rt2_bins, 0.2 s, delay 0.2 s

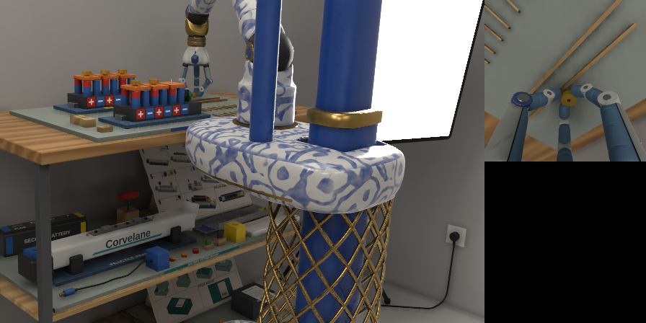R 577 -247 901, -1 -1 -100, 97 25 -1, 22, tips 0 -16 145, 18 8 146, -19 9 146. Base. Camera -907 1133 1186, 65 -72 -24, -73 -68 5

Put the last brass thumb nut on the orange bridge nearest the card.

0 114 148 138 129 128 180 242 128 128 128 128 128 128 128 128 128 128 128 128
